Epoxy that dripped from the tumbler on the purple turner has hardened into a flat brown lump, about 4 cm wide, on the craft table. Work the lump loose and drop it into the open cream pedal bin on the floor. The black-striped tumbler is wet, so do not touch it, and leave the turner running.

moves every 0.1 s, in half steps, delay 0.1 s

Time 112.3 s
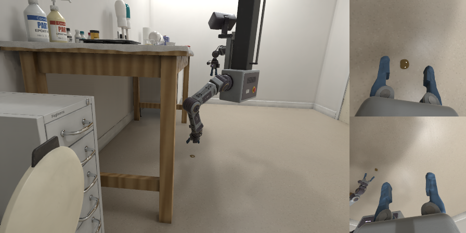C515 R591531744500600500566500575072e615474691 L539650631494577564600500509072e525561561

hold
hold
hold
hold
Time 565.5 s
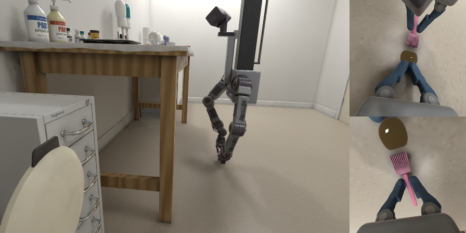C515 R596677645501599513400500508008e570578668 L593679620507558581600500492000e594591548

R500512500504500500500
hold
R500504500503500499500 L500500504
R500504500
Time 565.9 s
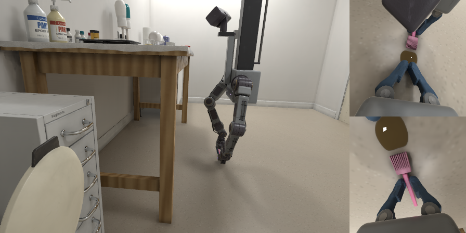C515 R596679645501599515400500508008e572579666 L594679620507558581600500492000e594592549

L501502503
R500504500502500501500 L501502503
hold
hold
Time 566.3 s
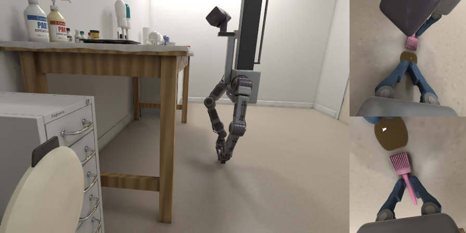C515 R596679645502599516400500508008e573579666 L594679620507558581600500492000e594592549

hold
hold
hold
hold
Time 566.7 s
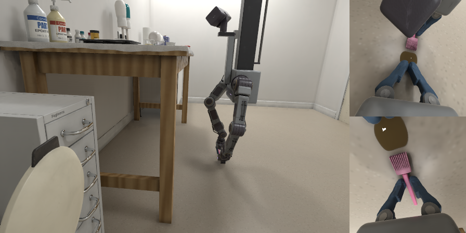C515 R596679645501599516400500508008e573579666 L594679620507558581600500492000e594592549

hold
hold
hold
hold
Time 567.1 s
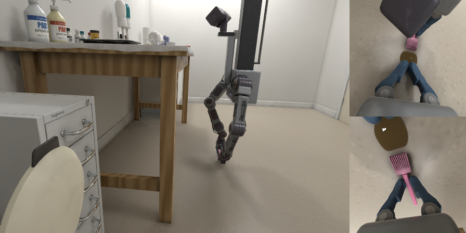C515 R596679645501599516400500508008e573579666 L594679620507558581600500492000e594592549

hold
hold
hold
hold
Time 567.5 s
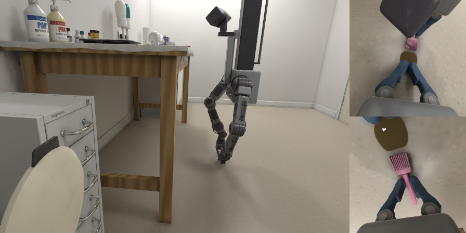C515 R596679645501599516400500508008e573579666 L594679620507558581600500492000e594592549

hold
hold
hold
hold
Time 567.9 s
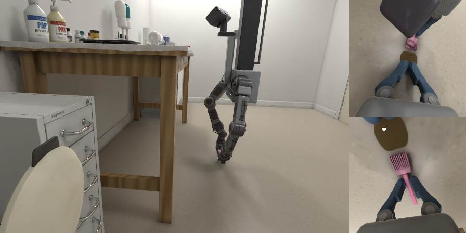C515 R596679645501599516400500508008e573579666 L594679620507558581600500492000e594592549

hold
hold
hold
hold
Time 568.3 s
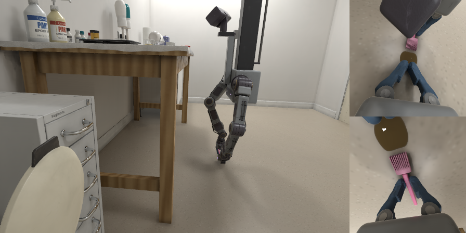C515 R596679645501599516400500508008e573579666 L594679620507558581600500492000e594592549

hold
R500500496
R499500493 L500502504
R499500488
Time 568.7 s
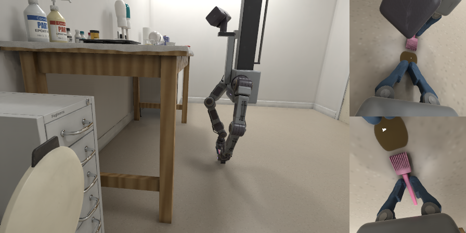C515 R596679645501599516400500508008e573579666 L594679620507558581600500492000e594592549

R499500488
R500500491
R500500491
R500500491496500500500
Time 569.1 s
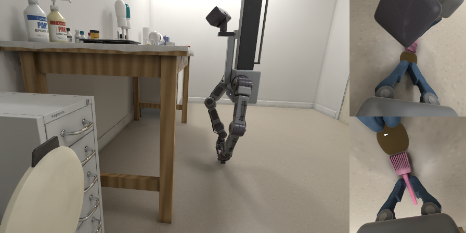C515 R596679644501599517400500508008e573579664 L594679621507558581600500492000e594592549

R501502489493502501500
R501502489491502500500e494502517
R502500492488500501500 L500500500
R500500491488500501500
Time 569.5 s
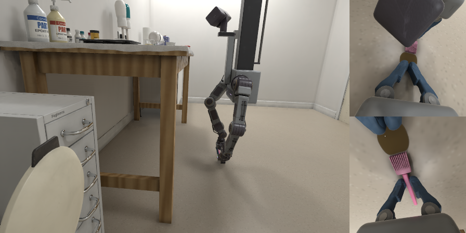C515 R596680643501599514400500508008e573579665 L594679621507558581600500492000e594592549

R500498491488500501500
R499498493491500500500
R500496491491500500500 L500500500
R500496491491500500500 L500500500
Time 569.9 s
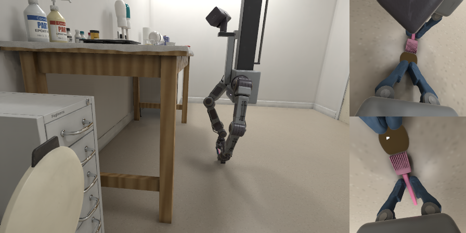C515 R596680643501600509400500508008e572579668 L594679621507558581600500492000e594592548

R500494491 L500500500
R499494488 L501500498
R499492488
R500490487 L501500498
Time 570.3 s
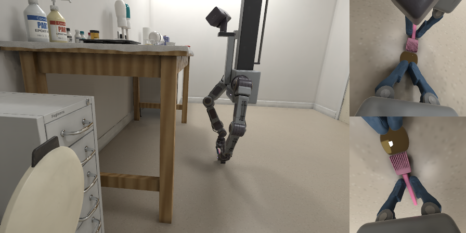C515 R596679643500600506400500508008e571579669 L594679620507558581600500492000e594592548

R500490487 L499500497
R499490484500500500500 L499500497
R499492484 L499500497
R499492484 L500500496
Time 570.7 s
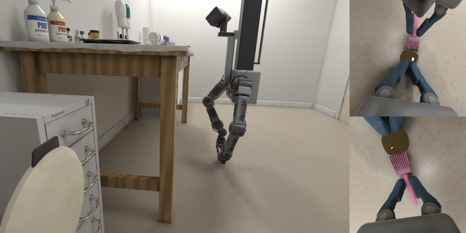C515 R596677642501600506400500508008e570578669 L593679620507558581600500492000e594592548

R499492482500500500500
R499492482503500499500 L500500496
R499494484
hold
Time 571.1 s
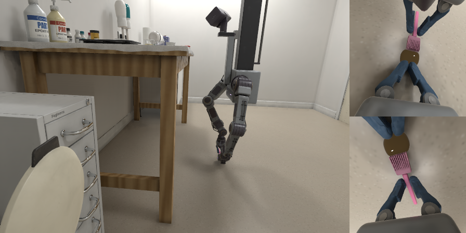C515 R596675640501600507400500508008e570577668 L593679619507558581600500492000e594591547

R501500494
hold
hold
hold
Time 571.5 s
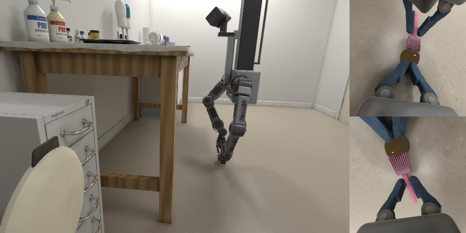C515 R596675639501600507400500508008e570577667 L593679619507558581600500492000e594591547

hold
hold
hold
hold
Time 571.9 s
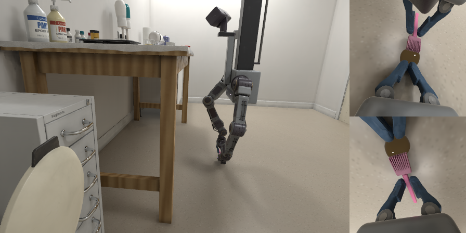C515 R596675639501600507400500508008e570577667 L593679619507558581600500492000e594591547

hold
hold
hold
hold
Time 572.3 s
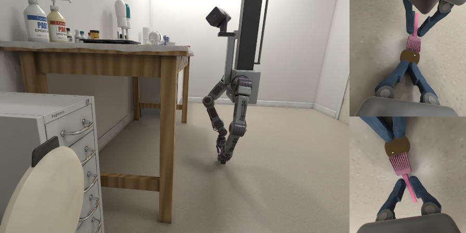C515 R596675639501600507400500508008e570577667 L593679619507558581600500492000e594591547

hold
hold
hold
hold
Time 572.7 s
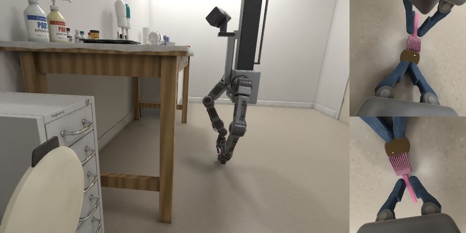C515 R596675639501600507400500508008e570577667 L593679619507558581600500492000e594591547

hold
hold
hold
hold
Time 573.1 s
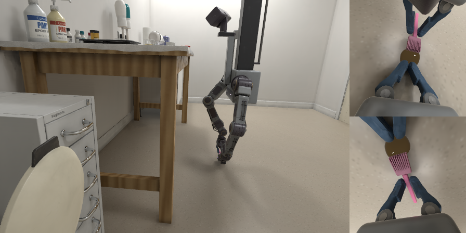C515 R596675639501600507400500508008e570577667 L593679619507558581600500492000e594591547

hold
hold
hold
R499500497 L501500498
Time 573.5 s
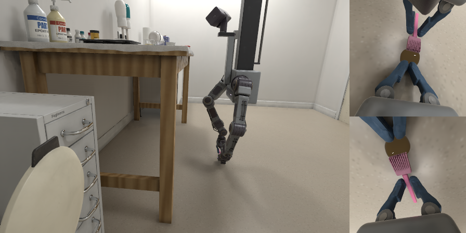C515 R596675639501600507400500508008e570577667 L593679619507558581600500492000e594591547

R500498496
R499498493 L500500496
R500498491 L499500493
R500498491497500501500 L500500491
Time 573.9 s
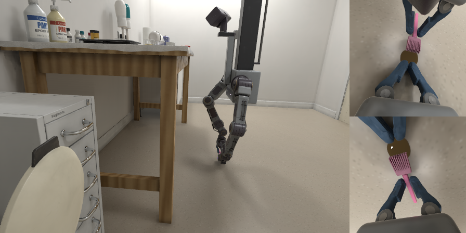C515 R596675638501600508400500508008e570577666 L593679618507558581600500492000e594591547

R501498494 L500498491500500500540
R500500496 L499496493500500500540
L498496495500500500540
L500496496500500500540
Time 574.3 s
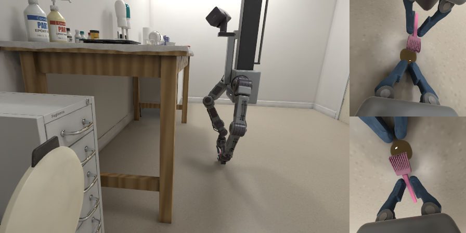C515 R596675637500600506400500508008e570577666 L593679617507558581600500492007e594591546

L500496496500500500540
L501496498500500500540
L501498498500500500534
L500500500
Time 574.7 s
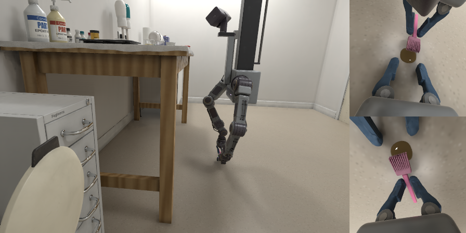C515 R596675637500600506400500508008e570577666 L593678616507558581600500492042e594590545

hold
hold
hold
hold
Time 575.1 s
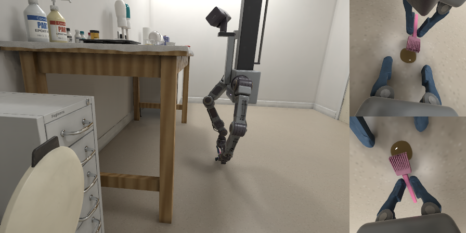C515 R596675637500600506400500508008e570577666 L593678616507558581600500492062e594590545

hold
hold
hold
hold
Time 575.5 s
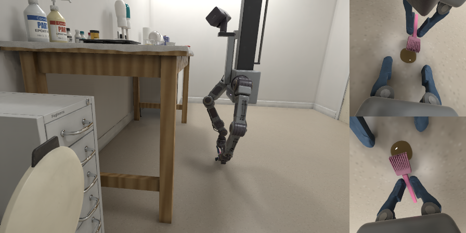C515 R596675637500600506400500508008e570577666 L593678616507558581600500492062e594590545

hold
hold
hold
hold
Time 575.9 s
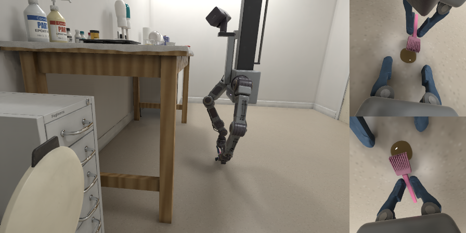C515 R596675637500600506400500508008e570577666 L593678616507558581600500492062e594590545

hold
hold
hold
hold
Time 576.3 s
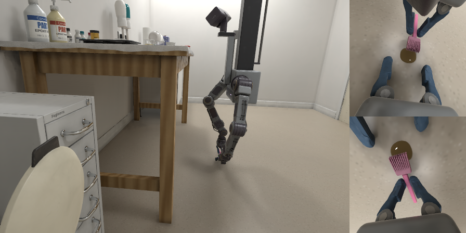C515 R596675637500600506400500508008e570577666 L593678616507558581600500492062e594590545

hold
hold
hold
hold
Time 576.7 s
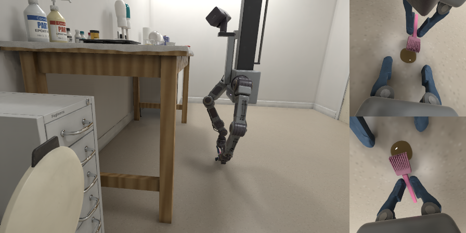C515 R596675637500600506400500508008e570577666 L593678616507558581600500492062e594590545

hold
hold
hold
R502502521
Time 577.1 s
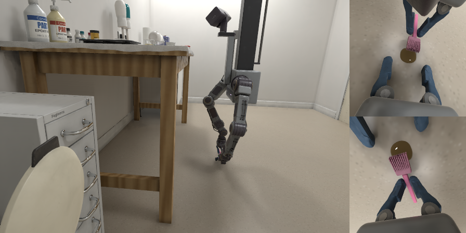C515 R596675637500600506400500508008e570577666 L593678616507558581600500492062e594590545

R503504541497500501500
R503510554496500500500
R504516553494500499500
R503520537
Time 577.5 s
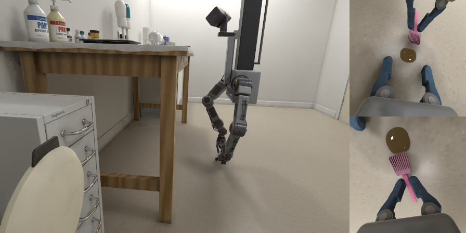C515 R596676643500600505400500508008e569577669 L593678616507558581600500492062e594590545

R502520519496500500500
R500518504496500500500
R500514500
R499510502
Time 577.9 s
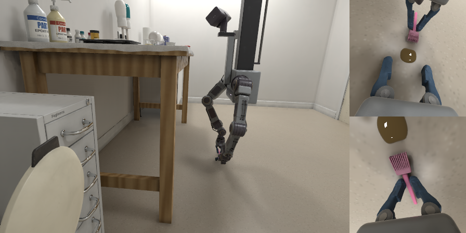C515 R596679646500600502400500508008e569578673 L593678616507558581600500492062e594590545

hold
hold
hold
hold
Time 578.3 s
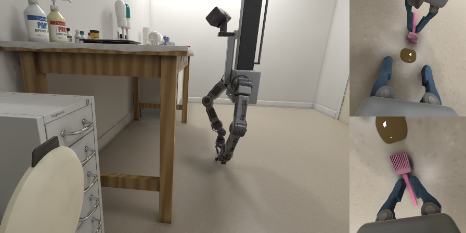C515 R596680646500600502400500508008e569578673 L593678616507558581600500492062e594590545

hold
hold
hold
hold
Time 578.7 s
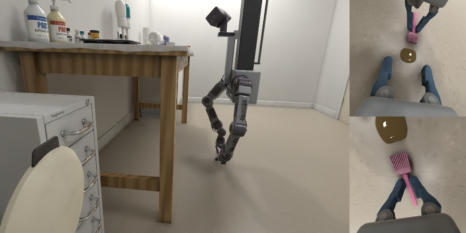C515 R596680647500600502400500508008e569578673 L593678616507558581600500492062e594590545

hold
hold
hold
hold
